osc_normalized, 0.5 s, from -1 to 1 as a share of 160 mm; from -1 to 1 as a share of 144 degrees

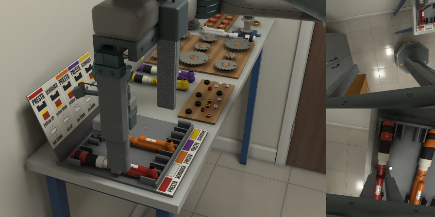R 581 181 880, 0 0 -100, 1 -100 0, 22. L 360 500 1252, 0 0 -100, 0 -100 0, 128. Base. Camera 179 886 1542, 32 -79 -53, -92 -38 1

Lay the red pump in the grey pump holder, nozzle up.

[0.002, 0.001, -0.002, 0.001, -0.002, 0.000, 0.47, 0.000, 0.000, 0.000, 0.000, 0.000, 0.000, -1.00, 0.000, 0.000, 0.000]
